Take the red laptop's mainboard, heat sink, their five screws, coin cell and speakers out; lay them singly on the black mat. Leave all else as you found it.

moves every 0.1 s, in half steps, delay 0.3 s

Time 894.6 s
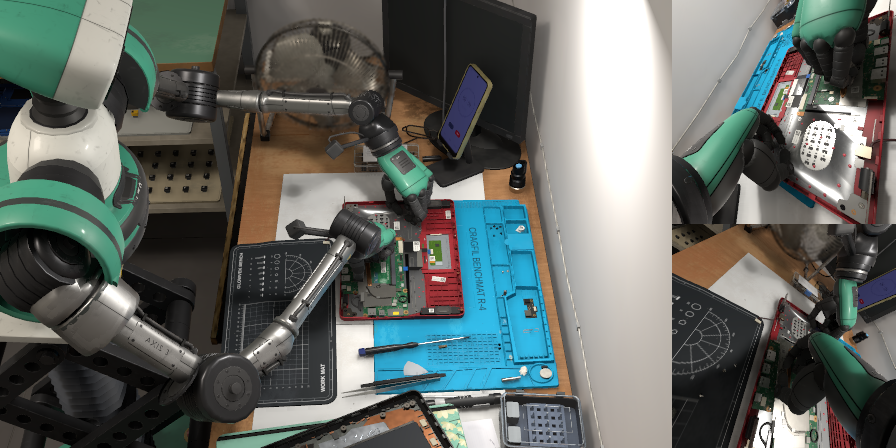C543 R493809548500600500522500598001t518535607i518559608m506544574r490540566l478539560e442769457 L513810582501600499433501574001t517465606i518441608m506456574r490460566l478461560e417764623

hold
hold
Rt500502500i500498501
R500502500t500504500i500496500
Ri500495500
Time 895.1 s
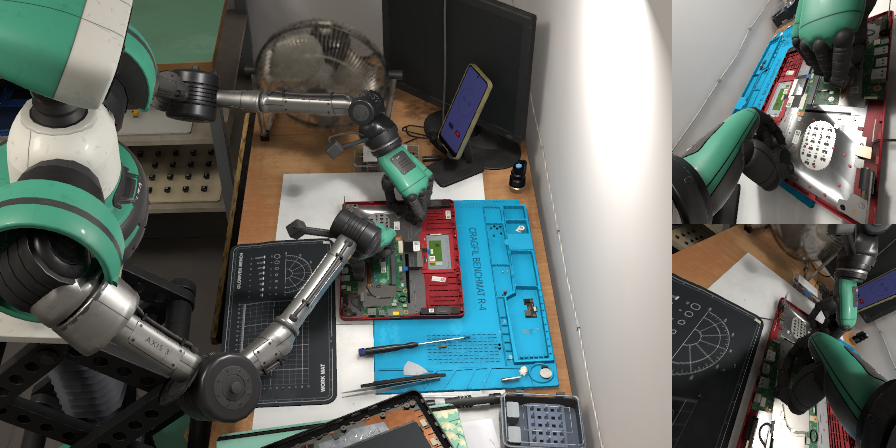C543 R493809549500600500522500598001t518535606i518559608m506544574r490540566l478539560e442769457 L513810582501600499433501574001t517465606i518441608m506456574r490460566l478461560e417764623

R500504500i501495500
Rt500503500i501495500
hold
Rt500500499i500499499l501500499
Rt500503497i500497497m500500497r500500497l501500497
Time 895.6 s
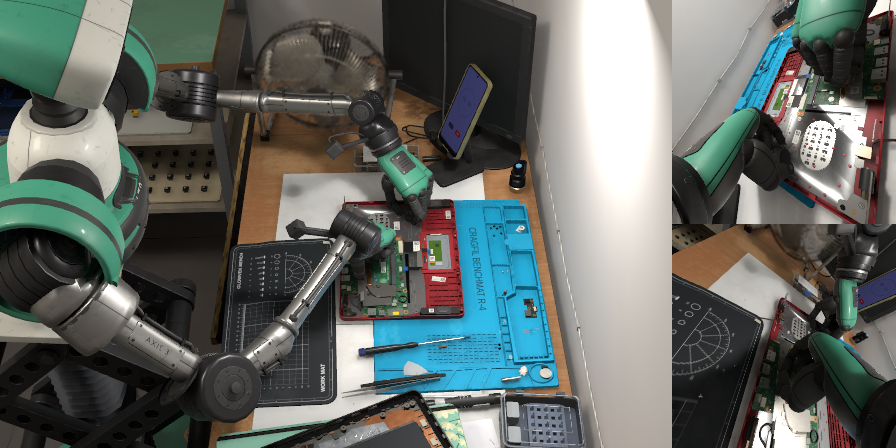C543 R493809549500600500522500598000t518539606i519554608m506544574r490540566l478539560e442769457 L513810582501600499433501574001t517465606i518441608m506456574r490460566l478461560e417764623

hold
R502502500i501496498m500500497r500500497l501500497
Rm500500497r500500497l500500498
Rm500500497r500500497l500500498
Rm500500497r500500497l500500498
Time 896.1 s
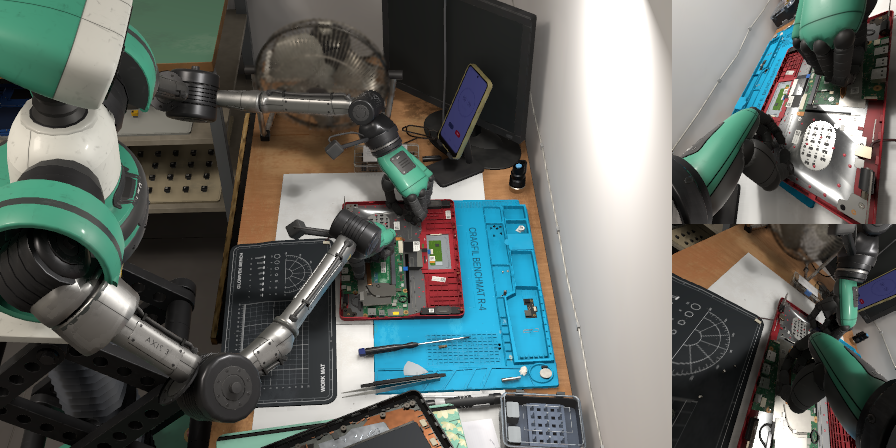C543 R493809549500600500522500598000t517539606i519553607m507544571r490540563l479539557e442769457 L513810582501600499433501574001t517465606i518441608m506456574r490460566l478461560e417764623

hold
Rm500500497r500501498l500501498
hold
hold
R500500500m500501499r499501499l500501499
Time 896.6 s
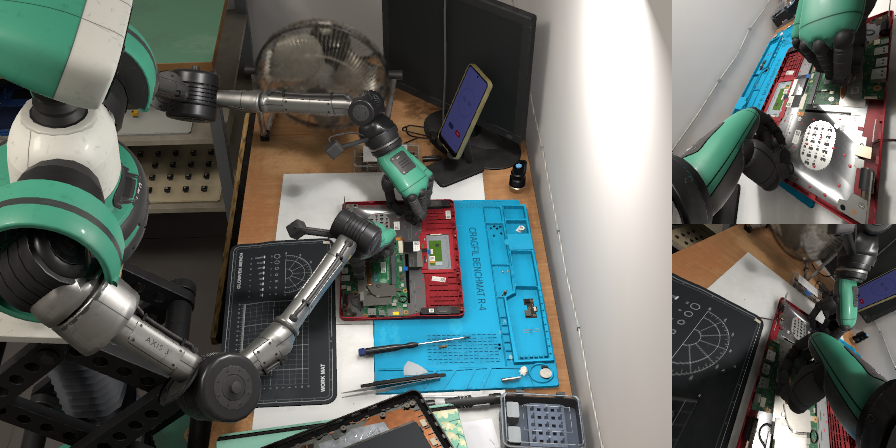C543 R493809549500600500522500598000t517539606i519553607m507544566r490540559l479540554e442769457 L513810582501600499433501574001t517465606i518441608m506456574r490460566l478461560e417764623

R500498500
R500496500
R502492500
R502486500t501503499i500497499r500501500
R500484500t501502499i500498499m500499501l501500501
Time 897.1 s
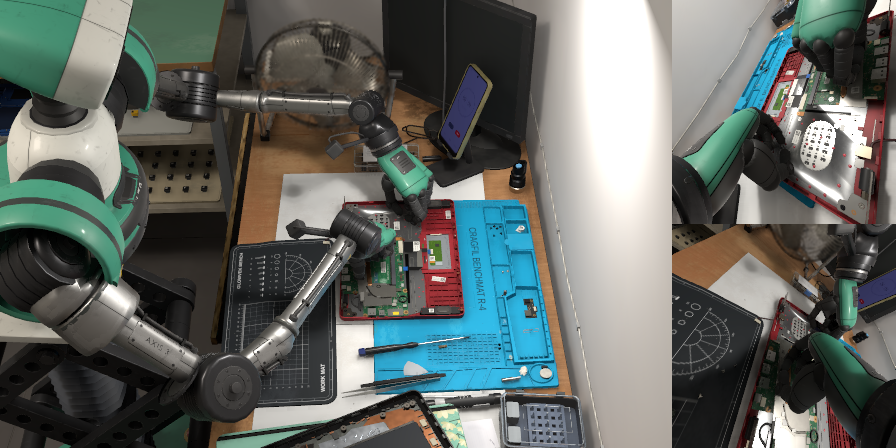C543 R493809549500600500522500598000t517539606i519553608m507545564r490541558l478541552e442768457 L513810582501600499433501574001t517465606i518441608m506456574r490460566l478461560e417764623

R500482500m500499502r500500502l501499502
R500484500m500499503 Li499497503
R502490500
hold
hold
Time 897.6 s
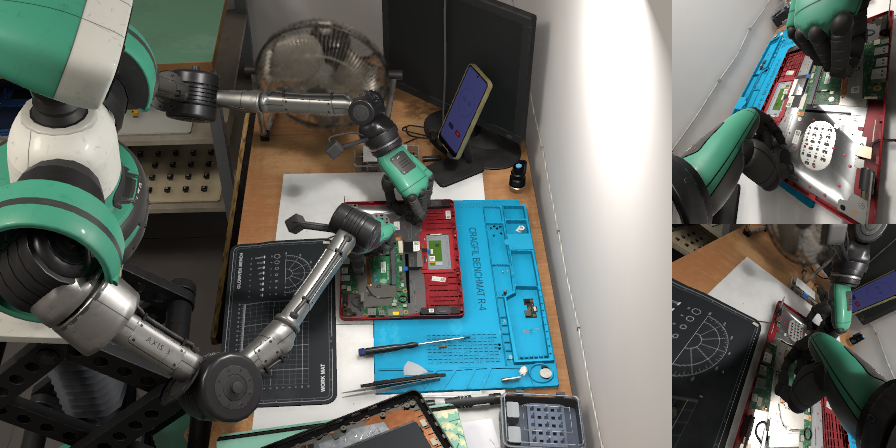C543 R493805548500600500522500598000t518539606i519553608m507544566r490542559l479540554e443768457 L513810582501600499433501574001t517465606i518441608m506456574r490460566l478461560e417764623

R500500502
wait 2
R498496498
R496492496500504500500 Li499497502
R489490493500512500500
R481492488500520502500
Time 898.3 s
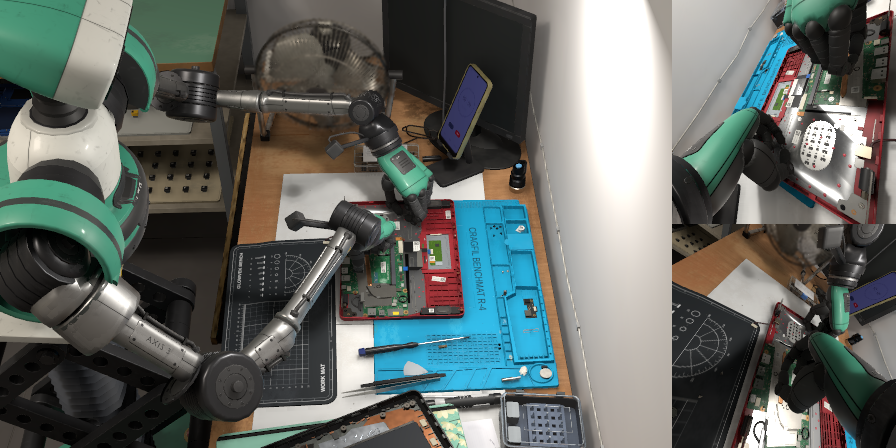C543 R493805548500600500522500598000t518539606i519553608m507543567r490542560l479540554e443768457 L513810582501600499433501574001t517465606i518441608m506456574r490460566l478461560e417764623

R470494483500528502500
R462496480500534500500
R458498478498538500500
R458500478498538500500t500503499i501497499 Lt500499500
R460504478498538500500
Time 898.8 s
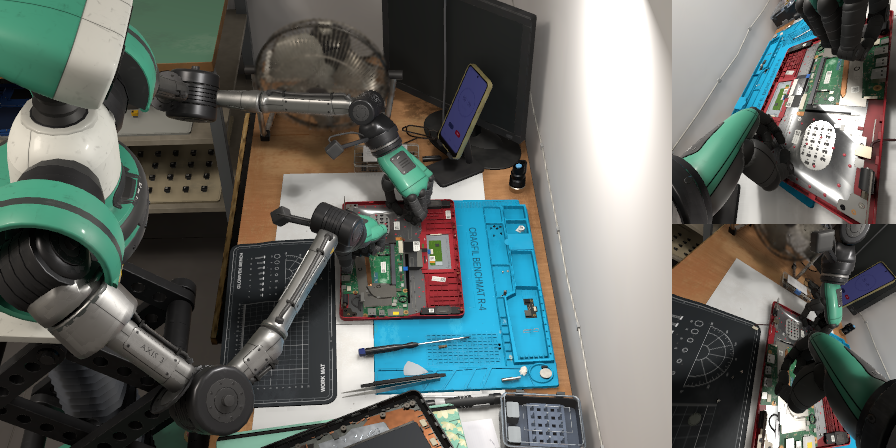C543 R487803545500600501540499592000t518539606i519553608m507543567r490542560l479540554e437771451 L513811582501600499433501574001t517465606i518441608m506456574r490460566l478461560e417764623

R462506480500536500500i500496498m500501499r500500499l500501499
R466514483500528502500t500504498m500501498
R475522486500522502500r500501498 Li499498503
R485530491498514500500l500500499
R494532497t500503499i500498499r499500500l501500500
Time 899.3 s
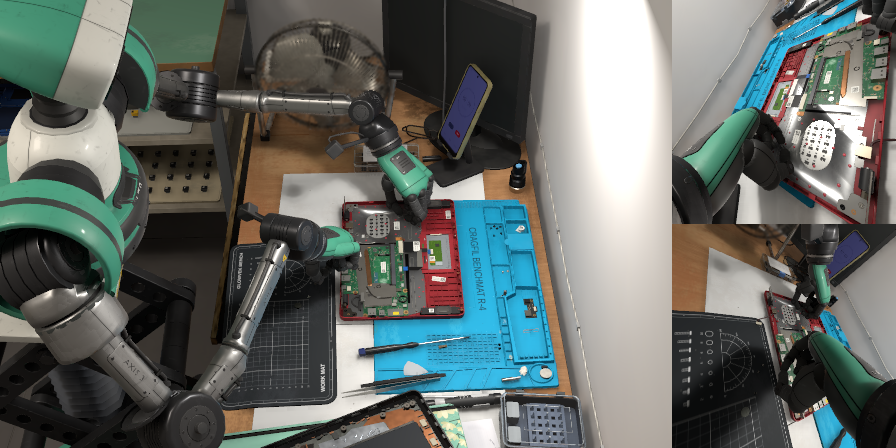C543 R478803540500600501565499576000t518538606i519553608m507544567r490542559l479541553e429775447 L513811582501600499433501574001t517464606i518441608m506456574r490460566l478461560e417764623

R500526500m500500501r500499501l500499501
R500520502500500500500m500499502r500499502
R500510502i501497498l500500501
hold
hold
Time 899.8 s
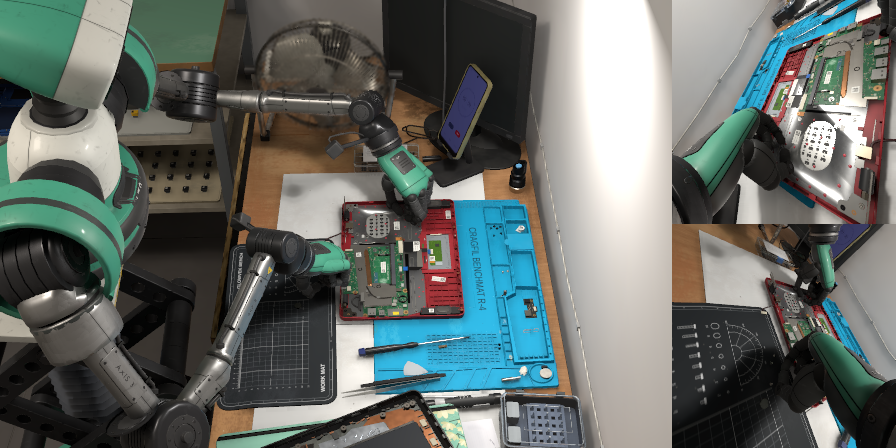C543 R475810539500600500571500571000t518539607i519553608m507544567r490541559l478540554e423778445 L513810582501600499433501574001t517464606i518441608m506456574r490460566l478461560e417764623

hold
Li499497502
R500504500
R500508500
R500510500 Lt500501500
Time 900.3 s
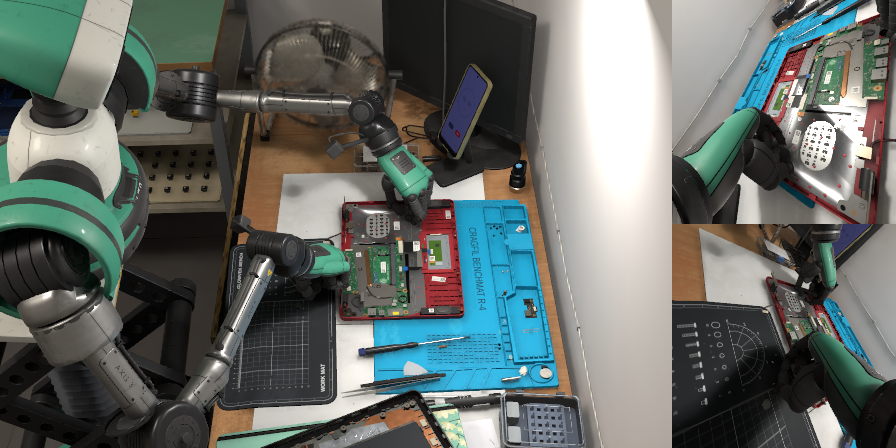C543 R475811539500600501571500571000t518539607i519553608m507544567r490541560l478541554e423778445 L513810582501600499433501574001t517464606i518441608m506456574r490460566l478461560e417764623

R502508500
R502506502
R500500500
R500500500
hold
